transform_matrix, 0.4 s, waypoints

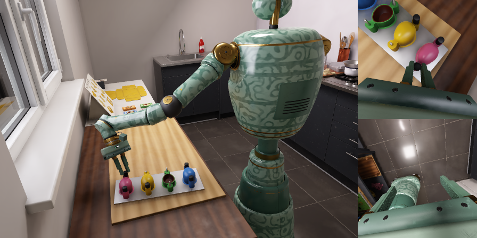R 434 -279 104, 0 0 -100, 0 -100 0, 110. L -61 727 78, -46 -21 -86, -42 91 0, 18. Base. Camera -986 705 695, 89 -22 -40, -27 -96 -6
right matrix: 1.000 0.000 0.000 0.434 0.000 -1.000 0.000 -0.279 0.000 0.000 -1.000 0.104; gripper: 0.110
left matrix: -0.785 -0.415 -0.460 -0.061 -0.359 0.910 -0.210 0.727 0.506 0.001 -0.863 0.078; gripper: 0.018
base: 0.000 0.000 0.000

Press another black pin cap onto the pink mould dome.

left matrix: -0.785 -0.416 -0.459 -0.061 -0.359 0.910 -0.209 0.726 0.504 0.000 -0.863 0.063; gripper: 0.007
